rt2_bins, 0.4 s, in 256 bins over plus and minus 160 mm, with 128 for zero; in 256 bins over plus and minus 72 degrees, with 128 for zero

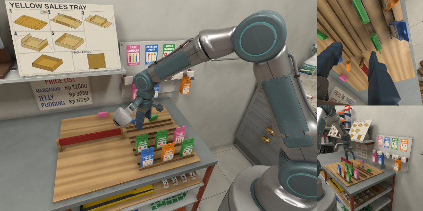R 538 290 962, 10 6 -99, -59 81 -1, 68. Base. Camera -17 554 1507, 69 -44 -57, -49 -87 7

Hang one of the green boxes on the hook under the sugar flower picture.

0 102 149 124 133 121 72 62 128 128 128
